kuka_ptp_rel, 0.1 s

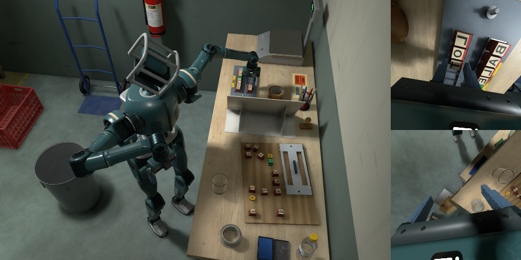R joints 132 53 -104 116 -59 97 -118, 360 -210 346, 0 0 -100, 0 100 0, 110. L joints 95 120 -114 64 96 -70 70, 55 762 54, 1 3 -100, -80 -60 -3, 36. Torso joints 500. Base. Camera 1050 -636 1560, -48 43 -76, 69 72 -3

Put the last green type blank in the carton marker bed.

L: PTP_REL {A1 -2.35, A2 0.96, A3 4.54, A4 2.04, A5 -0.47, A6 -2.57, A7 0.58}
